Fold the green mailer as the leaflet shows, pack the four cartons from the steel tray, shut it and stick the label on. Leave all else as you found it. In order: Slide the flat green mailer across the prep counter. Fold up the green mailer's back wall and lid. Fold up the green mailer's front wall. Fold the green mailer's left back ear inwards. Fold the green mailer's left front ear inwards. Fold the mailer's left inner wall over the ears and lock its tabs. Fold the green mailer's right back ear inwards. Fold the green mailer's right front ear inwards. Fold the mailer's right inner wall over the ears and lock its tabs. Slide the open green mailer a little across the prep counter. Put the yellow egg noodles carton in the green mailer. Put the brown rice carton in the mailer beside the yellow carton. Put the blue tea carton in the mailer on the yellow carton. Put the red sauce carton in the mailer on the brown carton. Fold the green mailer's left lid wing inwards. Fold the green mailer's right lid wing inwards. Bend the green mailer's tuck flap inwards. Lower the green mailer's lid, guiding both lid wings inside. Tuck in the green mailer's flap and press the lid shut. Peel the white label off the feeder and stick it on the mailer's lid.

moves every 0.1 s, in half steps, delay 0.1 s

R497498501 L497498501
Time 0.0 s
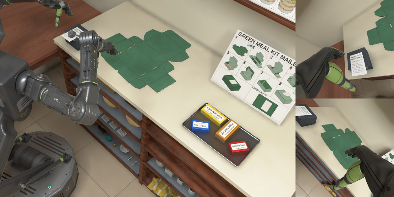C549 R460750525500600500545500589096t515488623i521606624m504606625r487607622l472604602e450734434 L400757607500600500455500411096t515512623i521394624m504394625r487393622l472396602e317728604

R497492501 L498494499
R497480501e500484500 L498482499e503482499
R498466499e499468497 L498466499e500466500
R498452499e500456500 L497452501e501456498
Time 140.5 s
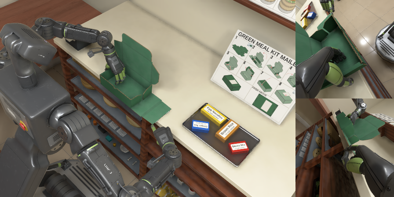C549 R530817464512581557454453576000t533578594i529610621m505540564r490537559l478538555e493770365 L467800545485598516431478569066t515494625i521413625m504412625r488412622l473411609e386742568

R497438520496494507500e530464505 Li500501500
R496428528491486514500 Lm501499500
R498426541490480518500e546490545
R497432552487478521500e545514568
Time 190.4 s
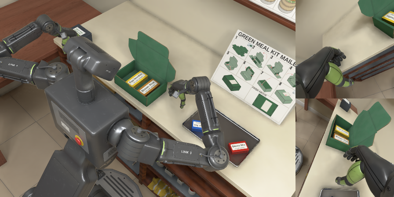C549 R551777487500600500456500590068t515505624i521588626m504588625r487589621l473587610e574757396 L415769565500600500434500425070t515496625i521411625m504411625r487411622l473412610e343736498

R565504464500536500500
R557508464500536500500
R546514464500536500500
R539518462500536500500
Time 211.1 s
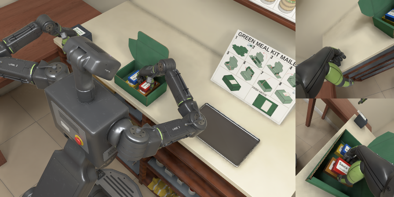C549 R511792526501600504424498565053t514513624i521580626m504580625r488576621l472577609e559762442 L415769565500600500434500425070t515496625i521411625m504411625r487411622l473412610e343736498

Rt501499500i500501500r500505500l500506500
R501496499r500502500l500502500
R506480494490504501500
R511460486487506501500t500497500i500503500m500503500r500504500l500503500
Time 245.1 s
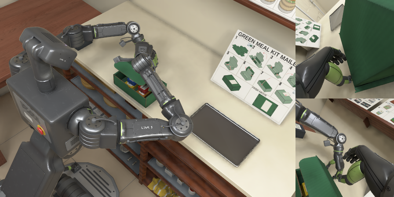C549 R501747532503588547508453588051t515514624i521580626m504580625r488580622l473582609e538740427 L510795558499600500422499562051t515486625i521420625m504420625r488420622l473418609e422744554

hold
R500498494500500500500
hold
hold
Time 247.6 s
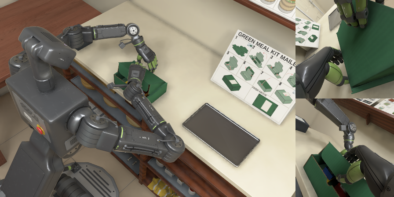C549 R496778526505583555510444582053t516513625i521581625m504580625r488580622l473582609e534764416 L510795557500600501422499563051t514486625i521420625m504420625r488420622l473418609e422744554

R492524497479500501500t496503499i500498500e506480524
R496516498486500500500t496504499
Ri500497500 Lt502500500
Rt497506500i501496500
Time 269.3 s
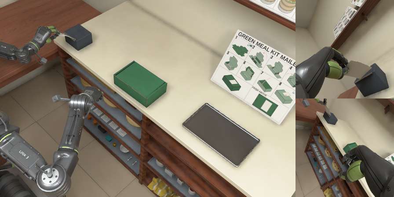C549 R450767472503598520516479597029t515525625i521569626m504569625r488570622l473572609e436733364 L390765590541546579467588466000t516458623i523446624m506449625r490458556l478458551e288760564

L489460474e500488504
L496486491
hold
Lt499488495r500499500
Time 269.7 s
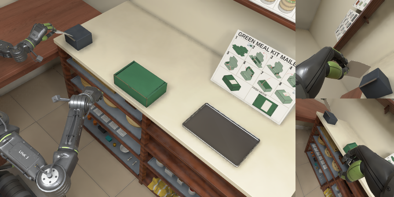C549 R450767472503598520516479596029t515525625i521569626m504569625r488570622l473572609e436733364 L389760586541546579467588466000t516458623i523446624m506449625r490458556l478458551e288758565

L497498499
B502495500
B507487500
B512479501
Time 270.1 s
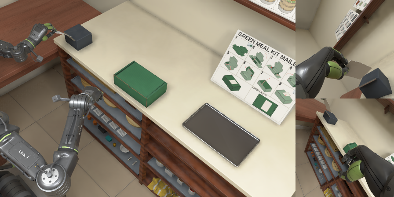C549 R451766471503598520516479597029t515525625i521569626m504569625r488570622l473572609e439733363 L390760586541546579467588466000t515458623i523446624m506449625r490457556l478458551e291758564

B516470501
Lt498489496 B520462501
B524456501
B528450501
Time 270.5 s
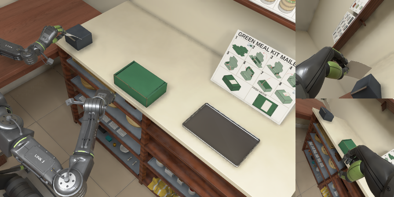C549 R469767467503598520516479597029t515525625i521569626m504569625r488570622l473572609e456733358 L408760581541546579467588466000t515458623i523446624m506449625r490457556l478458551e308758559

B529446501
B531442501
B532440501
B533440501
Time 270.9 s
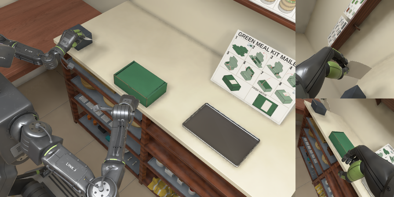C549 R496767460503598520515479597029t515525625i521569626m504569625r488570622l473572609e483733351 L435760574540546579467588466000t515458623i523446624m506449625r490457556l478458551e334758552

B532441501
B531444501
B529447501
B526452501
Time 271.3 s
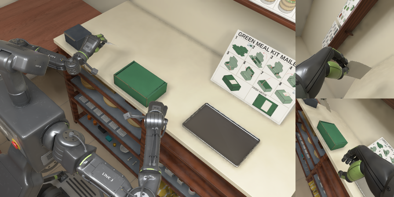C549 R521767453502598521515479597029t515525625i521569626m504569625r488570622l473572609e504733346 L459760567540546579467588466000t515458623i523446624m506449625r490457556l478458551e355758546

B522459501
B518466501
B514473501
B510481501
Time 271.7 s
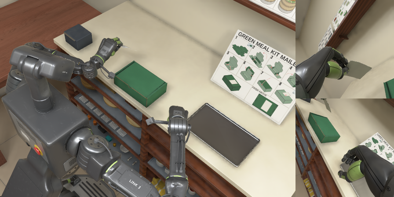C549 R540767448502598521515479597029t515525625i521569626m504569625r488570622l473572609e525733341 L477760562540546580467588466000t515458623i523446624m506449625r490457556l478458551e374758540

Lt497489495 B505491500
hold
hold
hold
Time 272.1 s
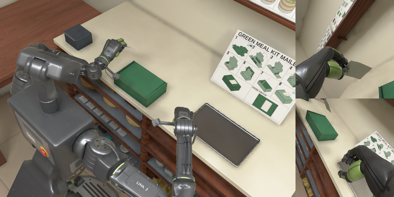C549 R543767447502598521515479597029t515525625i521569626m504569625r488570622l473572609e531733339 L481760561540546580468588466000t514459623i523447624m506449625r490457556l478458551e379758539

hold
hold
hold
hold
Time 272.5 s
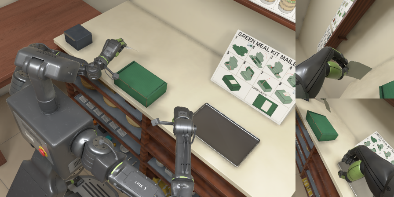C549 R543767447502598520515479597029t515525625i521569626m504569625r488570622l473572609e530733339 L481760561540546579467588466000t514459623i523447624m506449625r490457556l478458551e380758539

hold
R491496541495490498500 L515502474503502501500
R487496582488478498500 L534506447503502503500
R484496602487474499500 L545510437504502505500
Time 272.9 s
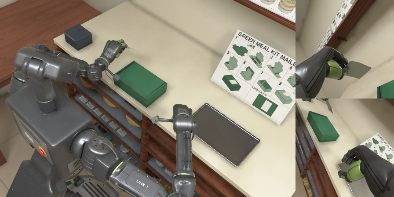C549 R541767456501599517507483598030t515524625i521569626m504569625r488570622l473572609e537737350 L484761555540545580466588467000t514459623i523447624m506449625r490457556l478458551e385761538

R485496599488474497500 L546510439504502505500e566520492
R482494597488474497500 L543508436504502505500e567516489
R480494595488476497500 L540506435505504502500e565518485
R480494595488476497500 L539506438505504502500e565520479
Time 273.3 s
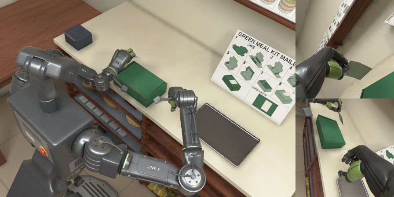C549 R539766477500600507488493599030t515524625i521569626m504569625r488570622l473572609e546741378 L495763542540544580463588471000t514459623i523447624m506449625r490457556l478458551e399765536

R480494597488474498500 L541508437504502505500e564520477
R482494597488474498500 L541508437504502505500e565514475
R483496589490476498500 L539508442504504505500
R487496556494486496500 L523502462
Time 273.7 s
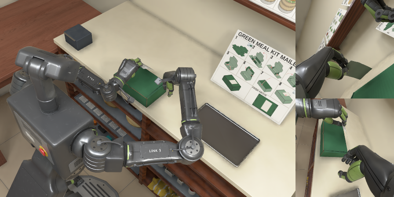C549 R535766495500600498471502596030t515524625i521569626m504569625r488570622l473572609e546740399 L503765530540543581460588474000t514459623i523447624m506449625r490457556l478458551e410768532

R494496518
R497496499
hold
L500498500
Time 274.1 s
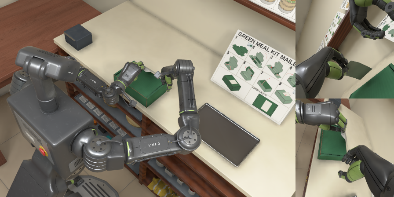C549 R534766500502600497467504594030t515524625i521569626m504569625r488570622l473572609e545739408 L505765527541542581459588475000t514459623i523447624m506449625r490457556l478458551e414769529

hold
R500498500
hold
hold
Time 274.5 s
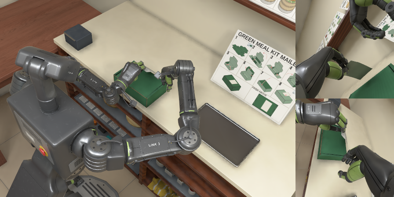C549 R535766500502600497468504595030t515524625i521569626m504569625r488570622l473572609e545739408 L505765527541543581459588475000t514459623i523447624m506449625r490457556l478458551e414769529

R498500527497492499500 L496508500t496489496
R495504556493484499500 L495520498
R486506571490482496500 L495524498498500501500
R478504570491484493500e462476590 L494520496497500503500
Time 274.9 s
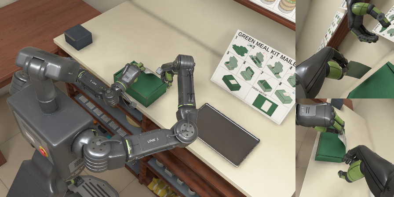C549 R534767509503600492459509591030t515524625i521569626m504569625r488570622l473572609e540737421 L505769527540543581458587474000t514459623i523447624m506449625r490457556l478458551e414771529

R467502566492486492500e457476583 L491516493495500504500
R462500564491486493500e447476585 L489514489494500507500
R460500565491486493500 L489512489492500508500
R460502565491488493500 L491512489490500508500
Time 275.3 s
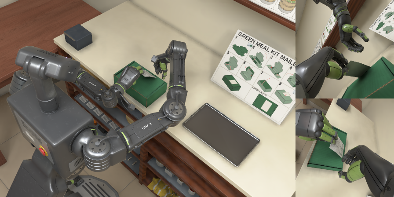C549 R528768522508599486451516586030t515524625i521569626m504569625r488570622l473572609e533733434 L503772526539547579455585471000t514459623i523447624m506449625r490457556l478458551e413772528

R464504559493488494500 L492510490492500508500
R468508548493490494500 L492510490492500508500
R478518531496494495500 L492512492489500509500e502498499
R486532513e468502522 L494514492485500515500e503496501
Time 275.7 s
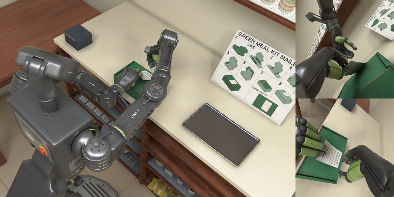C549 R520771535513597480445524580030t515524625i521569626m504569625r488570622l473572609e512728455 L501776524535556575449579464000t514459623i523447624m506449625r490457556l478458551e413773528

R496542500 L496514491484500518500e504498500
R500540494 L499512492485500515500e504500498
R499530492500500500500 L498506494489500511500e502498499
hold
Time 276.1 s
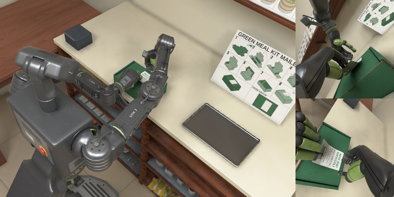C549 R519779535514597480445524580030t515524625i521569626m504569625r488570622l473572609e513731454 L500780522528568568441568456000t514459623i523447624m506449625r490457556l478458551e413773528

L497498499498500501500
R498498496 L499498498
hold
hold
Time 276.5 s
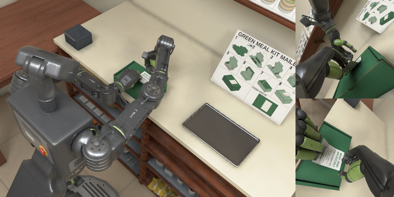C549 R519779535514597480444524580030t515524625i521569626m504569625r488570622l473572609e513732454 L500780522528568567441568456000t514459623i523447624m506449625r490457556l478458551e413773528

hold
R498496494
R497496493
hold
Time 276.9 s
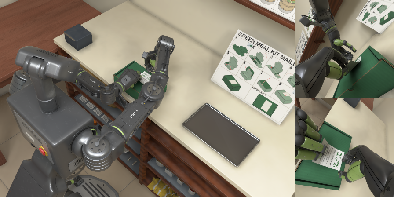C549 R519779534514597480444524580030t515524625i521569626m504569625r488570622l473572609e514732453 L500780522528568567441568456000t514459623i523447624m506449625r490457556l478458551e413773528

hold
hold
R496508495
R491518495
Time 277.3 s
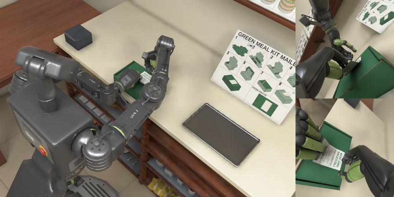C549 R519780534514597480444524580030t515524625i521569626m504569625r488570622l473572609e514732453 L500780522528568567441568456000t514459623i523447624m506449625r490457556l478458551e413773528

R493518494
R494514496e503500497
R497512497
R498510496
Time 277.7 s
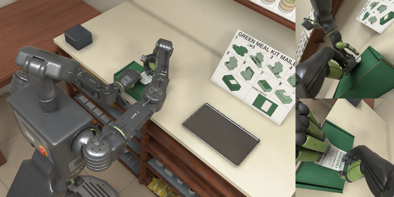C549 R518784534514597480445524580030t515524625i521569626m504569625r488570622l473572609e515733452 L500780522528568567441568456000t514459623i523447624m506449625r490457556l478458551e414773528

R498506496
Ri500501500
L501498497
Ri500502500
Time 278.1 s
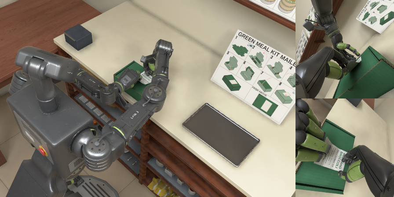C549 R518785534514597480444524580029t515524625i521568625m504569625r488570622l473572609e516734452 L500780522528568567441568456000t514459623i523447624m506449625r490457556l478458551e414773528

hold
R500504496i500503500
R500506496
hold
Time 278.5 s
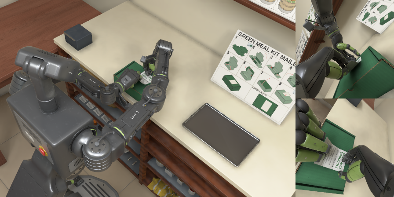C549 R518785534514597481444524580029t515524625i521568625m504569625r488570622l473572609e516734452 L500780522528568567441568456000t514459623i523447624m506449625r490457556l478458551e414773527

hold
Ri500504501 Lt498492497i500503499m500506497
Rm501501501 Lt499497499i500501500m500502499
Lt500501500i500499500m500499500
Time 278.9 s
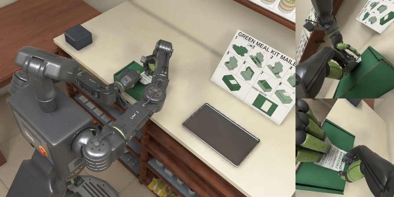C549 R518785534514597481444524580029t515524625i521568625m504569625r488570622l473572609e516734452 L500780522528568567441568456000t514459623i523447624m506449625r490457556l478458551e414773527

Ri500505501 Lt500503500i500497500m500497500
Lt500505500i500495500m500495500
Lt500510500i500491500m500489500r500501502l500501503
Ri500505502 Lt501511501i500494501r500502506
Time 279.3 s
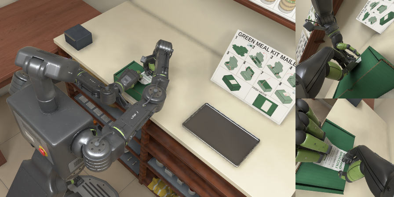C549 R518785534514597481444524580029t515524625i521568625m505569625r488570622l473572609e516734452 L500780522528568567441568456004t514463623i523443624m506445625r490457556l478458551e414773527

Rm499502502 Lt501510501i501496501r500501504l501502506
Ri500506502 Lt501507501l500501503
Ri500506501m499502501 Lr500500502
Ll500500502
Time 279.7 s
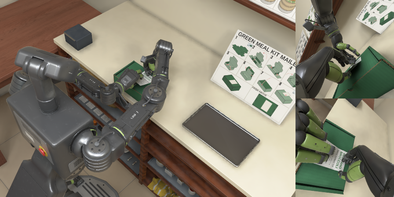C549 R518784534514597481444523580029t515524625i521568626m504569626r488570622l473572609e516734452 L500780522528568567441568456022t516474624i524437625m506437625r490458561l478460556e414773527

Ri500507501 Lt499500500i500499500
Lr500500502
Lt499498500l500500502
Rm500503500 Lr500500502
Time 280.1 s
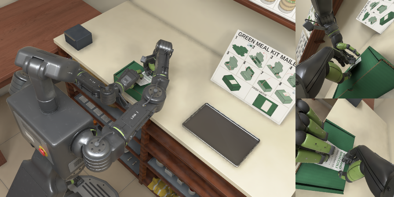C549 R518784534514597481444524580029t515524625i521568626m504569626r488570622l473572609e516734452 L500780522528568567441568456022t516474625i524437625m506436625r490459564l478461558e414773527

Lt499498500
Ri501507501 Lt499498500r500501501l501500501
L497498497r500501501
L486496488t499498500
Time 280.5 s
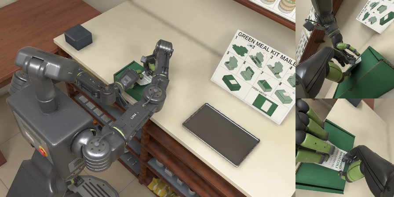C549 R518784534513597481444523580030t515524625i521569626m504570625r488570622l473572609e516734452 L500779522528568567441568456019t515471625i524437625m506436625r490460565l479461560e414773527

Ri500508501m500501501 L473494477
Rm500500501 L460488467498500501500
Ri500506500m500499500 L449484467497500503500e493500503
L436478477494500507500e482494510
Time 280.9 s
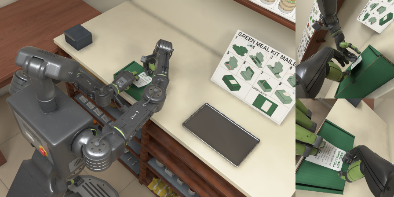C549 R518784534513597481444523580031t515524625i521570626m504571626r488570622l473572609e516734452 L494778517528569567441567455018t515469625i524436625m506436625r490460566l479461560e413774527

L426474484491500510500e475492513
Ri500503501m500499500 L446482490492498508500
L479492496
hold
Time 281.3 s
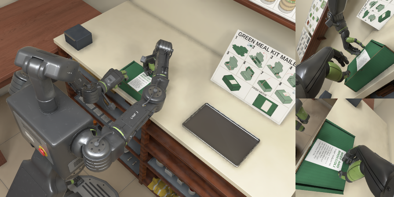C549 R518785534514597481445523580031t515524625i521570625m504569626r488570622l473572609e515734452 L481774514524574563438562452018t515469625i524436625m506436625r490460566l479461560e408773529

hold
Ri500503502
hold
Ri500503501
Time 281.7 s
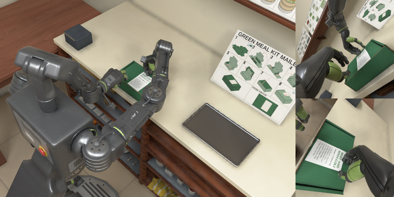C549 R518784534513597481444523580030t515524625i521570626m504569626r488570622l473572609e515734452 L482774514524574563438562452018t515469625i524436625m506436625r490460566l479461560e408773529

R506508498
R506508500
R509508501
R509508501
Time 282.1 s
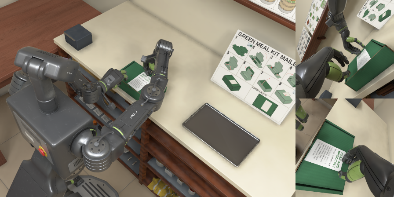C549 R518785535513597481444523580030t515524625i521569625m504569626r488570622l473572609e513734454 L481774514524574563438562452018t515469625i524436625m506436625r490460566l479461560e409773529

R511506500i499504501
R509506501
hold
Ri499505501
